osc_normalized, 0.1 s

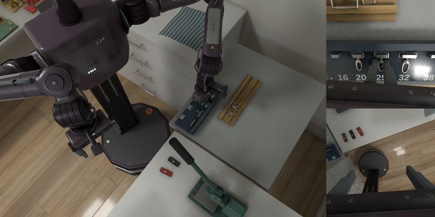R 415 -156 378, 0 0 -100, 0 -100 0, 110. L 378 302 25, 0 0 -100, 16 -99 0, 12. Base. Camera 790 -106 1090, -42 20 -88, 61 79 -11

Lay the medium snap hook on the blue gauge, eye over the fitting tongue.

[0.000, 0.000, 0.000, 0.000, 0.000, 0.000, -1.00, 0.000, 0.000, 0.000, 0.005, 0.000, 0.000, 0.81, 0.000, 0.000, 0.000]
